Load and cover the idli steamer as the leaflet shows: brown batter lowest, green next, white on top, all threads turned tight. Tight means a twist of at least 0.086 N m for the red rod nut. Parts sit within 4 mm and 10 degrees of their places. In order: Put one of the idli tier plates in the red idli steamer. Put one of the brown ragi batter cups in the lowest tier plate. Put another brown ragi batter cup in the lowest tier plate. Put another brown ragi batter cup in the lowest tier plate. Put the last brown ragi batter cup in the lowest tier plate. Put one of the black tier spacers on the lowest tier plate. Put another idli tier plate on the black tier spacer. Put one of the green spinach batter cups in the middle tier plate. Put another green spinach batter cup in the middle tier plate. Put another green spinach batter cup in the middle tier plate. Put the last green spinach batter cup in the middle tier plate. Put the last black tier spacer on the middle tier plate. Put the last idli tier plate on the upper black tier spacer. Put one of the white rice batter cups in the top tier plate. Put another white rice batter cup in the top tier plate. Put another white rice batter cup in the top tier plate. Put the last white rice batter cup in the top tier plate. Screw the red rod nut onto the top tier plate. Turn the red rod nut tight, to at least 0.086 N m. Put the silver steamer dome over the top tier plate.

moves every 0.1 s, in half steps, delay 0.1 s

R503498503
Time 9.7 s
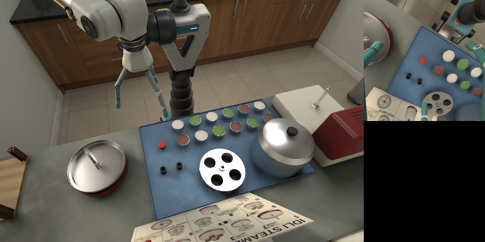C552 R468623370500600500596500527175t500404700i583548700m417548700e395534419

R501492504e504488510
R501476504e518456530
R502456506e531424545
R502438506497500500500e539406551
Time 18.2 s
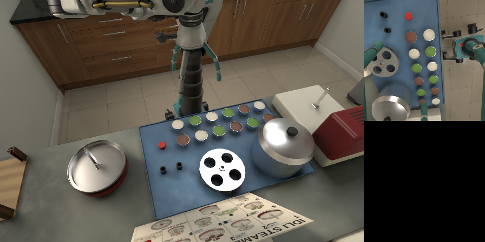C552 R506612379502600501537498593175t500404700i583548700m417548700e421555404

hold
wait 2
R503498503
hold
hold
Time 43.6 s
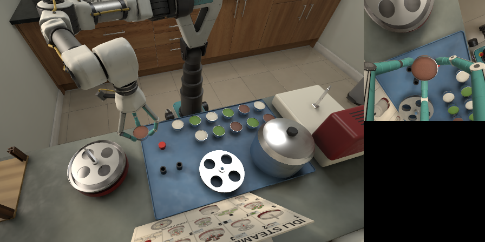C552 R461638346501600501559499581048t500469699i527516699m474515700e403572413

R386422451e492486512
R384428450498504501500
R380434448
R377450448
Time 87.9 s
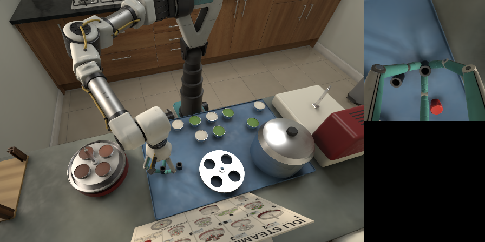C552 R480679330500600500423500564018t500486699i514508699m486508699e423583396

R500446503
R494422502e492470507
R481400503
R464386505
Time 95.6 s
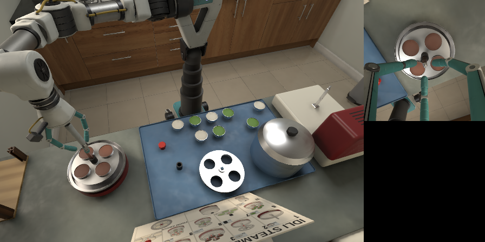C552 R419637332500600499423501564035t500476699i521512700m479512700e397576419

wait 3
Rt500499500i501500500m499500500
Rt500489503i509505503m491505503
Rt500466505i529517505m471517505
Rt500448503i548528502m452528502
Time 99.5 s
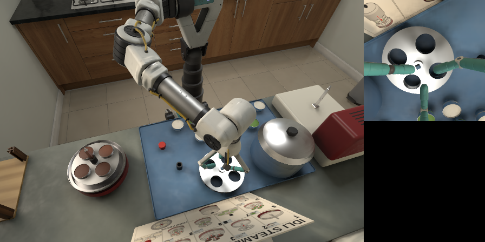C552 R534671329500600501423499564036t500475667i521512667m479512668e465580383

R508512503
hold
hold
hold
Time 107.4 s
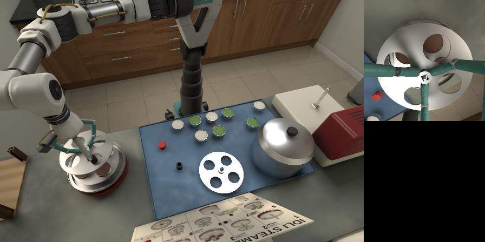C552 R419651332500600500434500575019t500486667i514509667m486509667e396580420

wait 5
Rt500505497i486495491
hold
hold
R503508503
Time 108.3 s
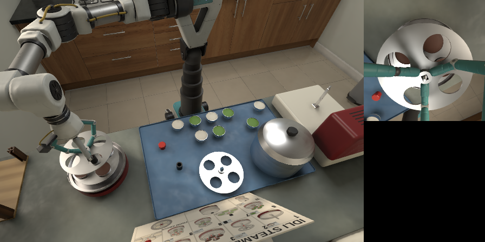C552 R419651332500600500434500575019t500485666i513509667m486509667e396580420

R503522503
R503542503
R501554504
R501550504
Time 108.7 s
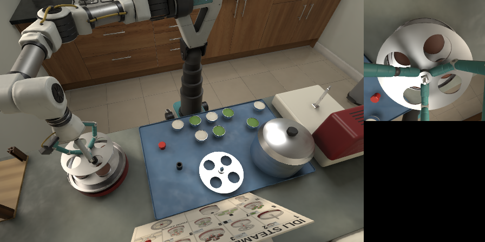C552 R419654332500600500434500575019t500485666i513509667m486509667e396581420

R501540504
hold
hold
hold
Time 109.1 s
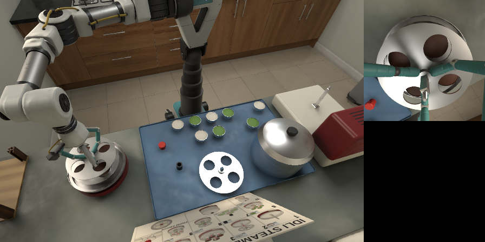C552 R419662332500600500434500575019t500485666i513509667m486509667e396582420

hold
R503498503t500504498i490496494m511496494
Rt500501499i496499498m504499498
Rt500499500i500500501m500500501
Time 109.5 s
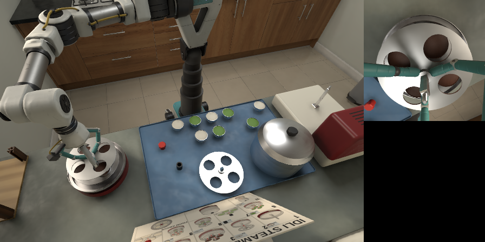C552 R419662332500600500434500575019t500485666i513509667m486509667e396582420

Rt500499500i501501500m499501500
Rt500498500i502501500m498501500
Rt500498500m498501500
Rt500494500i505503500m495503500
Rt500492501i507503500m493503500
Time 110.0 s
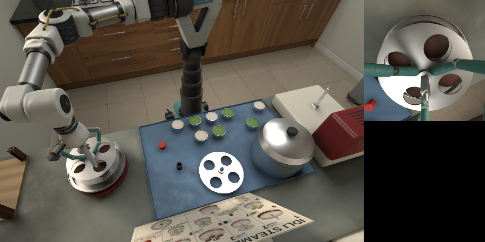C552 R419662332500600500434500575024t500482666i516510667m484510667e396582420

Rt500491501i505502500m493503500
hold
R501496504t500496501m500500501
R501488504t500502500i497498499m504498499
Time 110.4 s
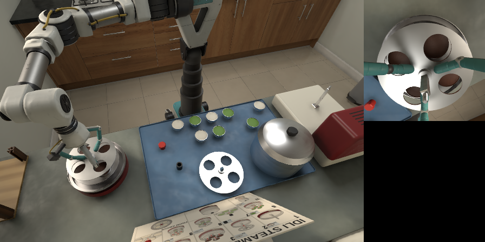C552 R419662332500600500434500575039t500474667i521513667m477514667e396582420

R501476504t500508497i492495496m508495496
R503456503t500512495i489493494m512493494
R503438503t500499502i503502502m498501502e506482498
R503416503t500494504
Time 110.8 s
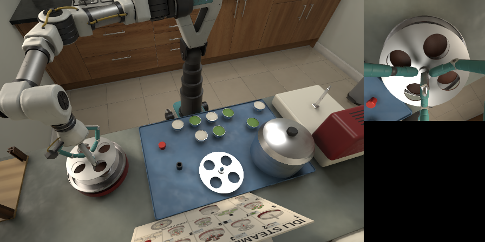C552 R419658333500600500434500575019t500483663i513507663m487508663e395582420

R503402503
R501400504
R501410504501500502500
R501430504
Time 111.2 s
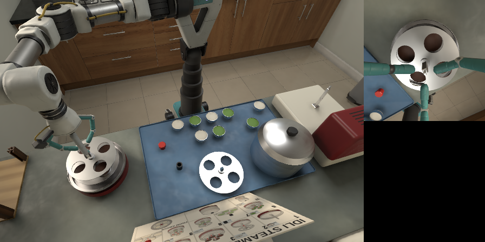C552 R419644332500600499434501575036t500475668i521512668m479512668e396578420

R501448504
R501468502
hold
hold
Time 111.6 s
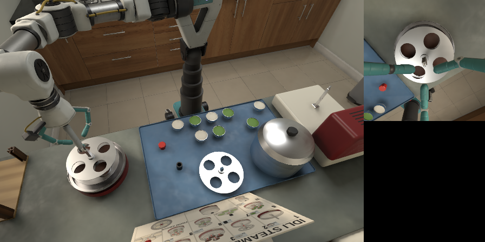C552 R419637333500600500434500575036t500475668i521512668m479512668e397576419

hold
R501496504
hold
Rm499500500
Rt500493509i507504510m493504510
Rt500469525i526515525m474515525
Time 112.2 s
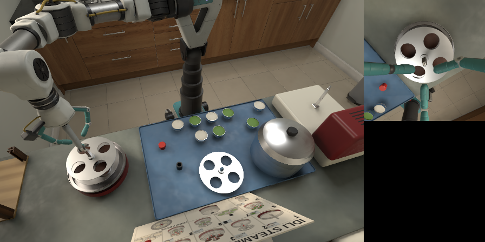C552 R419636332500600500434500575036t500475668i521512668m479512668e397576419

Rt500445530i547527530m453527530
Rt500446520i551529519m449530519
Rt500469506m467519506
Rt500489500i514508499m486508499
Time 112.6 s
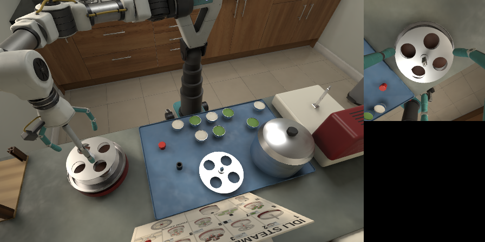C552 R419636332500600500434500575148t500420700i569540700m430540700e397576419

Rt500493499
Ri501501500m499501500
R504494505t500502499i497498500m503498500
R508486506500496500500t500511500i492495500m508495500
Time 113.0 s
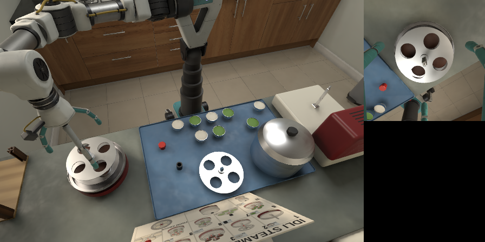C552 R419636332500600500434500575175t500405700i583548699m417548699e397576419

R516476512500494500500t500512500i489494500m510494500
R539472527500488500500t500512500i490494500m510494500
R567474543500484500500t500511500i490494500m510494500
R595488560500480500500t500511500i490494500m510494500
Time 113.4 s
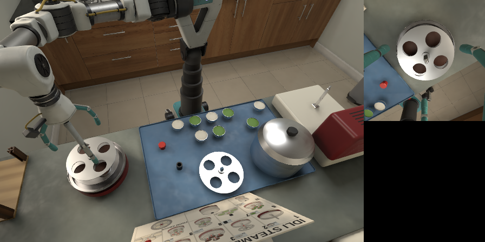C552 R421634334500600500432500573152t500419700i572541700m428542700e397575419

R613500571500478500500t500512500i490494500m510494500e491504511
R622514579500476500500t500512500i489494500m510494500e491506511
R626522581502476499500t500511500i489494500m510494500e497504503
R626528581502478499500t500512500i489494500m510494500e500500500
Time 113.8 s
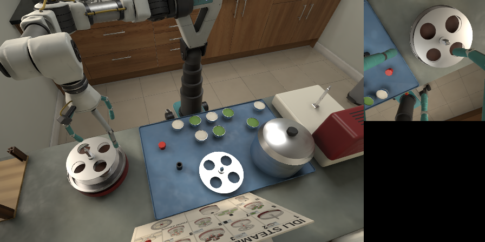C552 R437634343499600500424500565121t500435700i559534699m441534700e395576421

R628532579502478499500t500512500i489494500m511494500
R626534581502478499500t500512500i489494500m511494500
R626536581500478497500t500512500i490494500m511494500
R625538579500480497500t500511500i490494500m510494500
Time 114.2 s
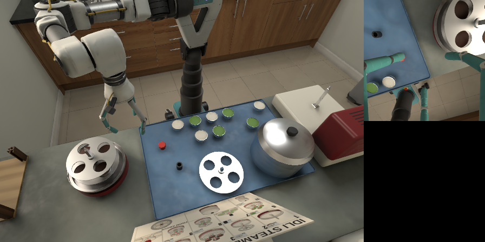C552 R457639355499600499416499555090t500450700i544526699m454526699e397575420

R625538579502480499500t500505500i496497500m504498500
R625540579502480499500t500503500i496497500m504498500e539484460
R625542579502478499500t500503500i497498500m504498500
R625544579502478499500t500509498i490494498m510494498
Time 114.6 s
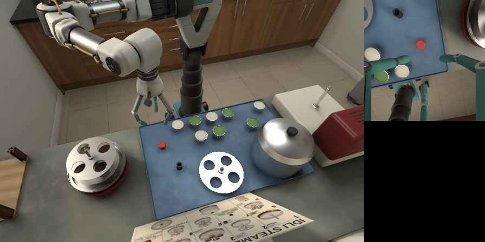C552 R476645367499600499411499545071t500460700i536521699m463521700e402574414

R624546578500478497500t500501500i499500500m501500500
R621552577500478497500t500497500m499501500
R616556574500478497500e580492443
R605560568502478499500
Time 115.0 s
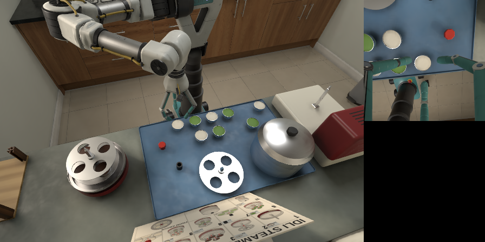C552 R496653379499600500406499534062t500463699i532519699m467519699e412571405

R590564557502480499500
R562558541502484499500
R538548528
R519530515499494498500
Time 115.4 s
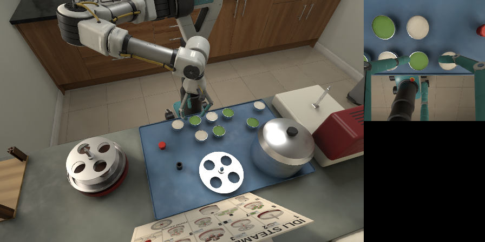C552 R511663388499600500403499523065t500461699i534519699m466520699e426570396

hold
hold
hold
hold
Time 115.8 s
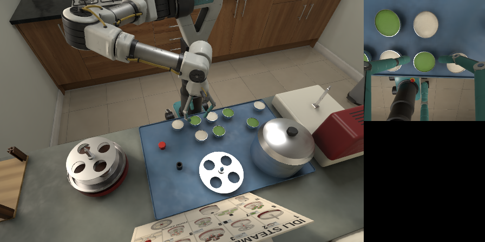C552 R513667389500600500402500520065t500461699i534519699m466520699e428572394

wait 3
R501500502
hold
hold
R500508503
R500518503
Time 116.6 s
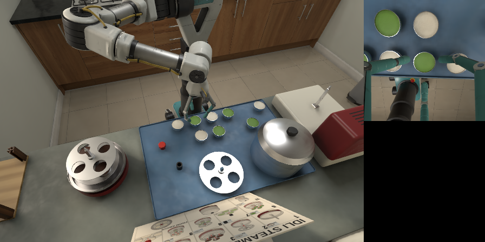C552 R513667389500600500402500520065t500461699i534519699m466520699e428572394

R500536503
R500548503t500502500i498499500m502499500
R501548504t500504500i495497500m504497500
R503538503t500502500i499499500m501499500
